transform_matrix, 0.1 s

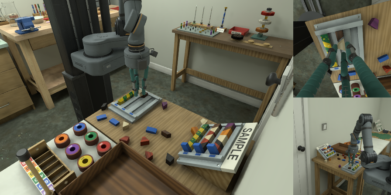R 360 -27 63, 1 0 -100, 86 51 1, 26. Base. Camera 829 -522 531, -52 61 -59, 76 64 -1
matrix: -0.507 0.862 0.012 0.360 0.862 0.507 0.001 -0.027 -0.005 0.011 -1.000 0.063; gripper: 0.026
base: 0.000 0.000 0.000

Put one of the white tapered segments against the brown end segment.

matrix: -0.515 0.857 0.013 0.361 0.857 0.515 0.011 -0.026 0.003 0.017 -1.000 0.044; gripper: 0.022
